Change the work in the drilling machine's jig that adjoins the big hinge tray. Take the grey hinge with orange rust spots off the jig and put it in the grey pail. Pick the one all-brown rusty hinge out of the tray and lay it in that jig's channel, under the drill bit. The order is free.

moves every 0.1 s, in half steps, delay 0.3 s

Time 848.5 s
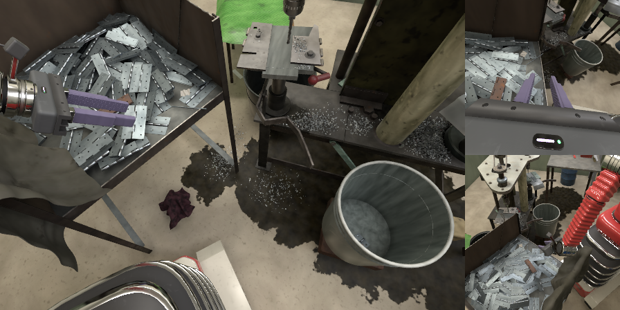C562 R429615344563571531550493414041

R439520552502502504500
R451516540500502503500
R465510529499504502500
R477506520
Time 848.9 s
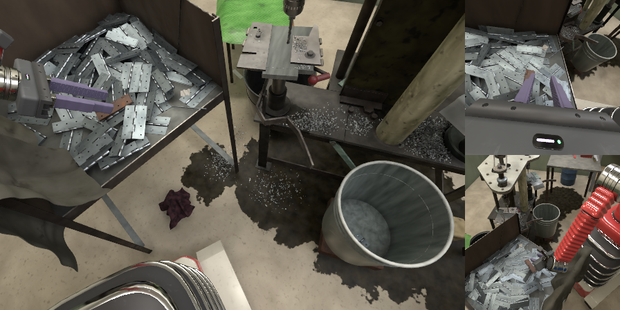C562 R413621357561573531549496413041

R489504511500502500500
R495498504500502500500
R500498500
R500498500
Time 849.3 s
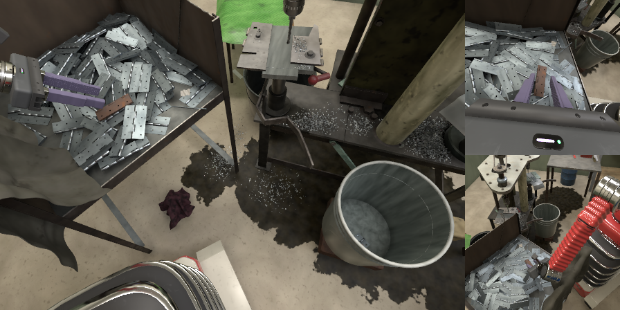C562 R407623361561573529547495412041

hold
hold
R504506501
R507516501500500500497
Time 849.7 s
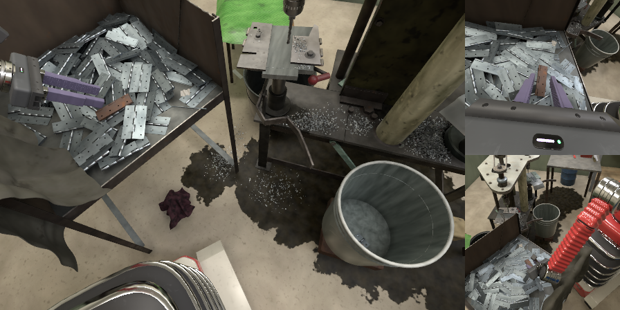C562 R407623361562574528546495412041

R509526502
R510530503
R510530503
R509524502
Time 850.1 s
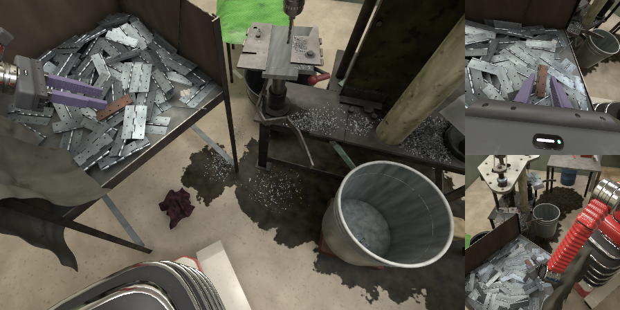C562 R408627362562574528546495412039

R507520501500498500500
R504518501
R503510500
R502504501
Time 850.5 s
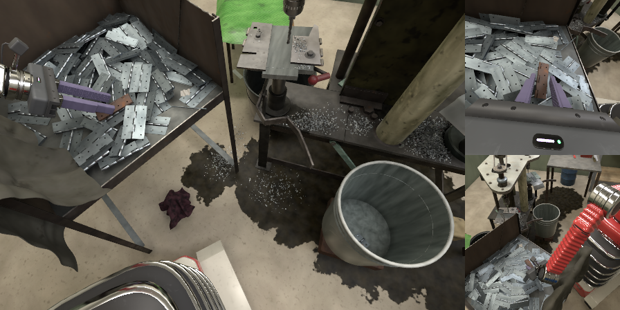C562 R410633362562573528546495412038

R503502500
hold
hold
R498496499500500500462
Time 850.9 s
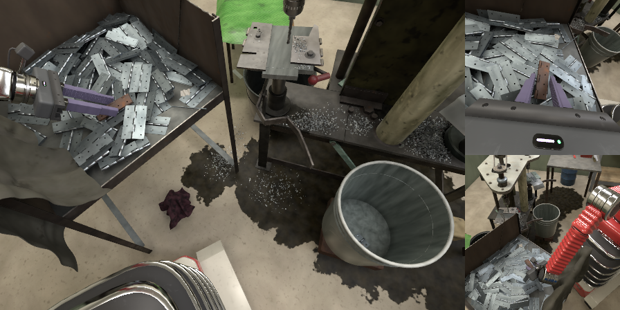C562 R410635362562573528547495412038

hold
hold
hold
hold
hold
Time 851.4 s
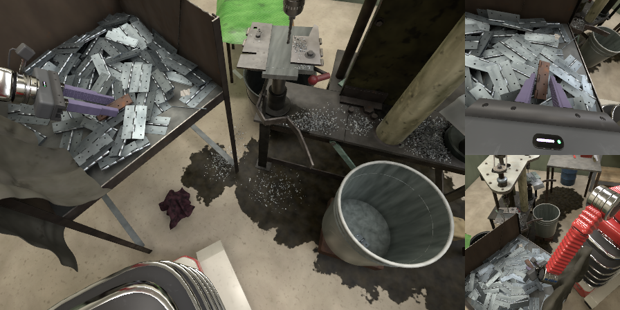C562 R410635362562573528547495412038

hold
R499498504
R498496506
R496492505
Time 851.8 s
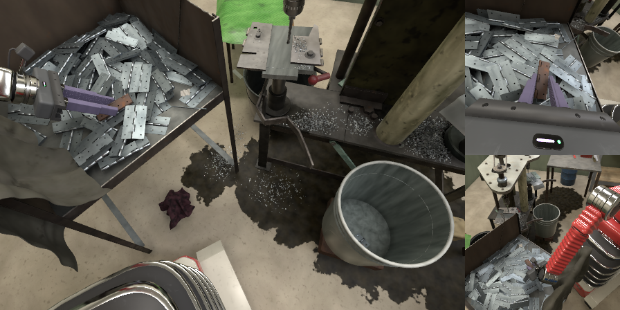C562 R410635362562573528547494412031

R498488503
R497480500
R499472494
R499462489
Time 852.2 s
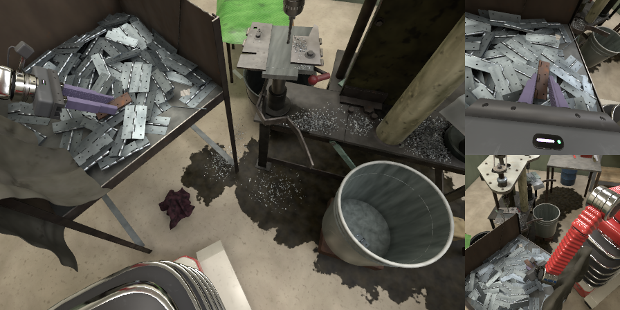C562 R409634363562574528547495412031

R498456483
R500458477
R503464477
R502476484
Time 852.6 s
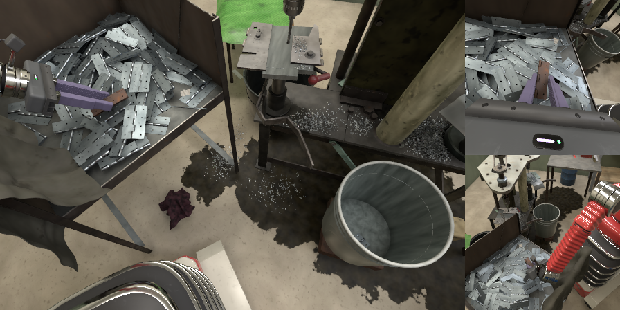C562 R409627361561574529547495412031

hold
hold
hold
R511494493500494500500
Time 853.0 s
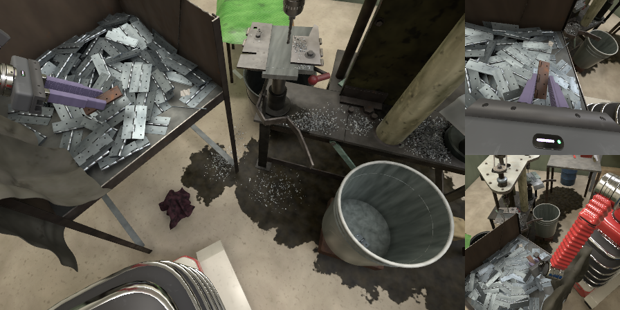C562 R409622358562574528547495412031

R525488484497488500500
R544482473494486498500
R559480463491488495500
R578476452491490493500
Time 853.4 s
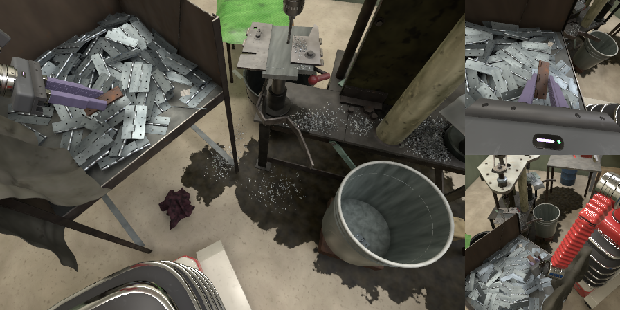C562 R412622357560574531551494414031

R591470444489490491500
R597468441487490490500
R598468442486490492500
R602470447488488493500
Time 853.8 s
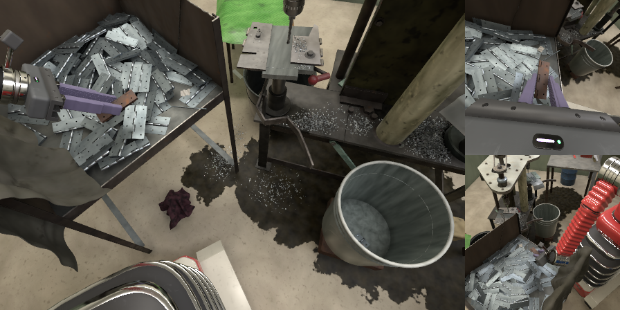C562 R428617347561573531558486420030

R604474454488488493500
R609476464488488493500
R611478475486488495500
R614482487488486496500
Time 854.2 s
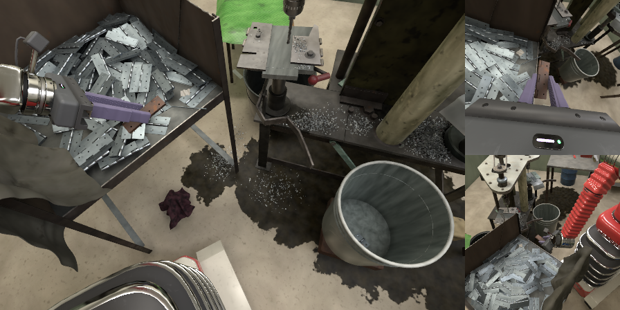C562 R449612337562573530564476427030

R616488501490486497500
R614492513490484497500
R613494524491484498500
R609498532492482501500
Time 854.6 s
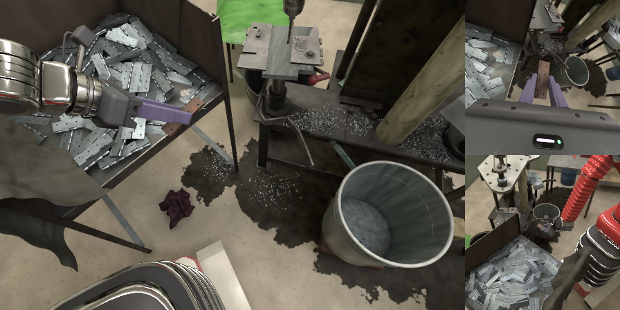C562 R474609334561574530570468436030

R606500540493482502500
R604502545495482504500
R601502553496480505500
R591504566499480504500
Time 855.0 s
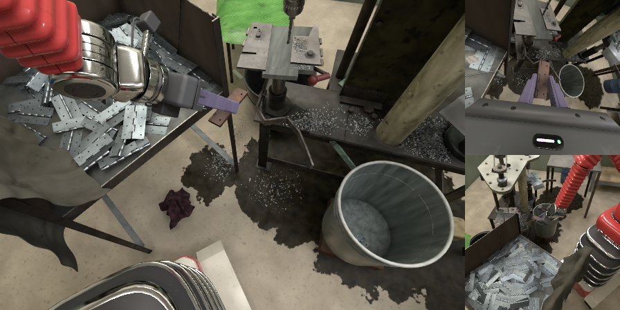C562 R497609341556576532578465448030

R579508577499478504500
R560510582501478506500
R543508582502478507500
R523506574504480508500
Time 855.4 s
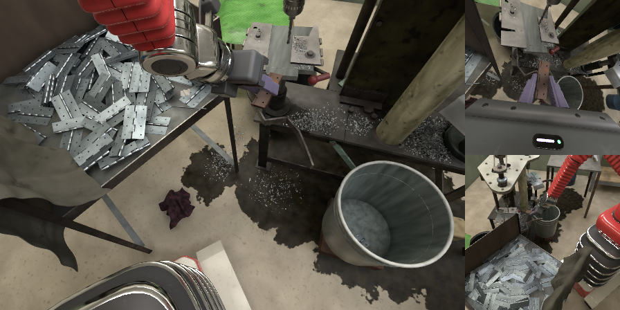C562 R516611355548579538586466461030

R512506563504480508500
R503504548503482510500
R501502531501486508500
R498496519
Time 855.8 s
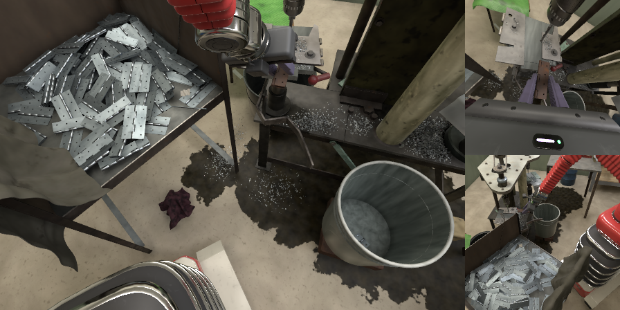C562 R523613370538581545592471474030

R498496509502496501500
hold
hold
R500498500
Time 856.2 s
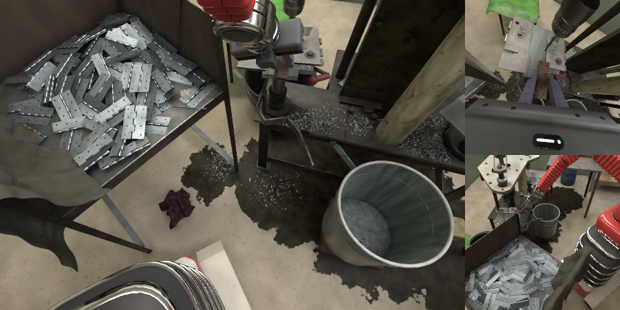C562 R523613374532582548595475480030

hold
hold
R500508510
R500522523502502501500
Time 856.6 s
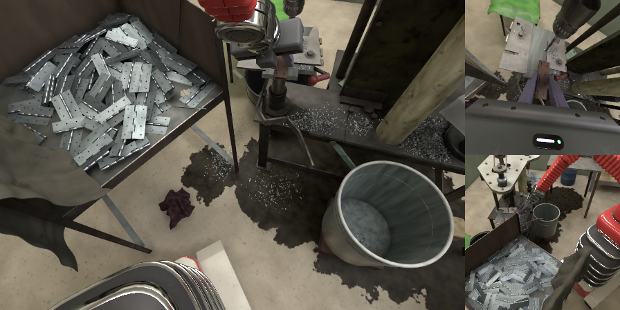C562 R523614374531582548595475481030

R501530531504502501500
R505526536
R508516539504498498500
R508506539504500498500
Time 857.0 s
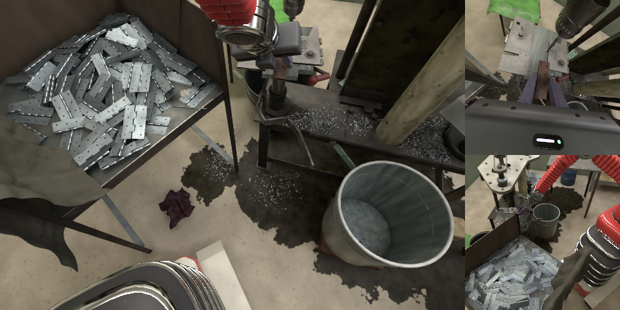C562 R523618378531581549595476479030

R508500539506500499500
R507498536
R507498531503500500500
R505496529
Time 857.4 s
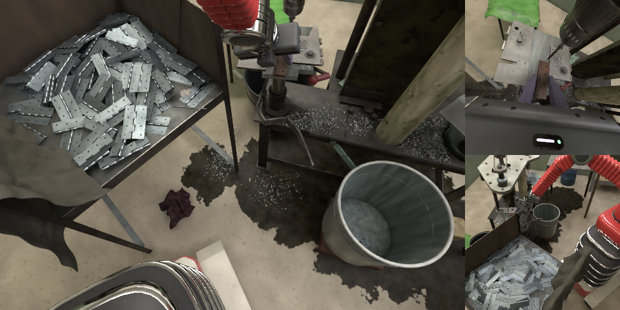C562 R524621386532580551595476479030

R502498520
R503502510500500500510
hold
hold
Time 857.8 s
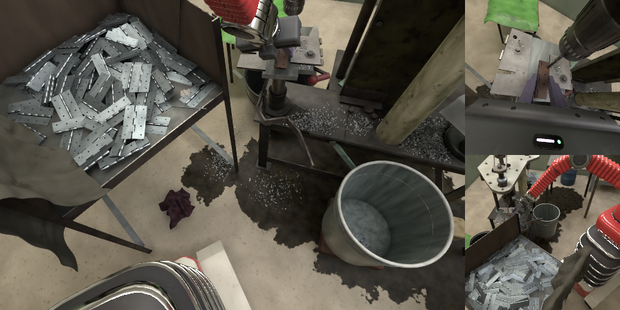C562 R525622391532579552595476479030

hold
hold
hold
hold
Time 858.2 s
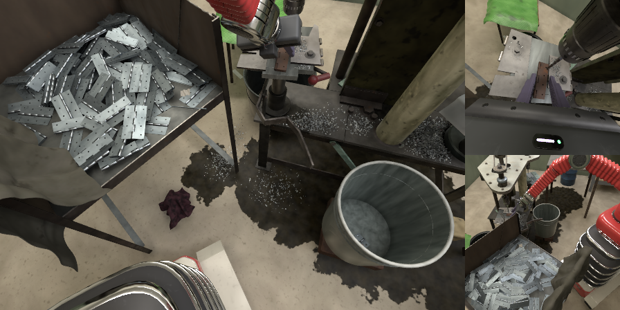C562 R525621392532579552595476479040

hold
R496490499504500498500
R493478492505502496503
R492468474504502495500
R492468455504504495511
R491468437
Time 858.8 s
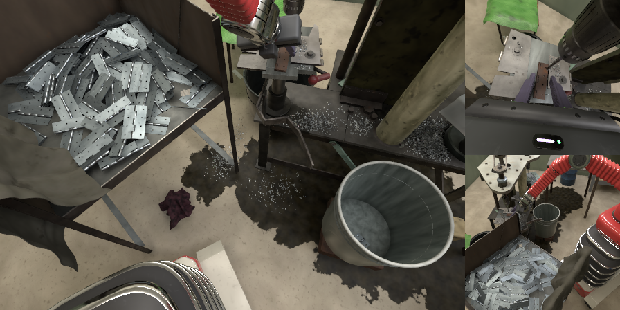C562 R525620391533578553594475478040

R486468423502504497513
R488468417
R487472422504500498500
R490474431507500501500
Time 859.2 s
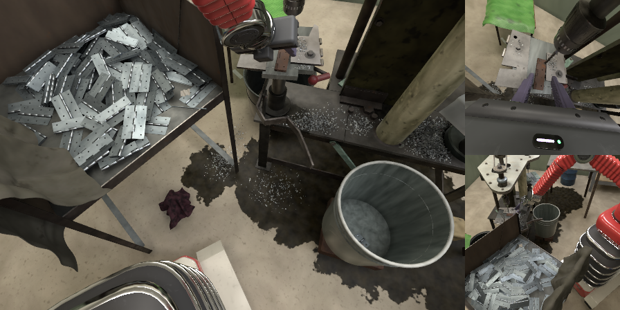C562 R523614381536576554593473475055

R489478446509498502500
R492482461512496501500
R495488474513494503500
R495492486510496503500
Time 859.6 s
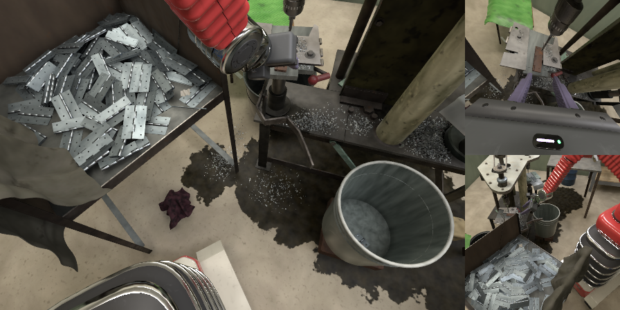C562 R521608366537573557593473474056

hold
hold
R500498500
hold
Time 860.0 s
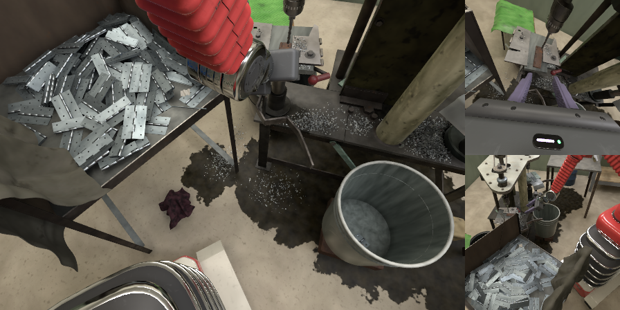C562 R520606361534569564594477475056

hold
hold
hold
hold
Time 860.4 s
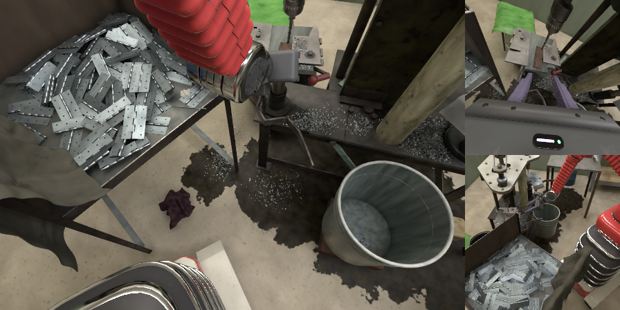C562 R519606361534569564594477475056

hold
hold
hold
hold
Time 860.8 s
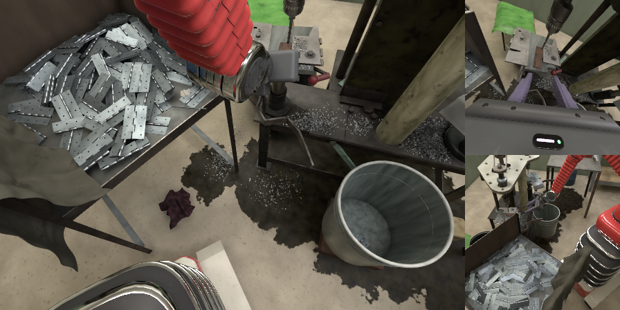C562 R519606361534569564594477475056

done
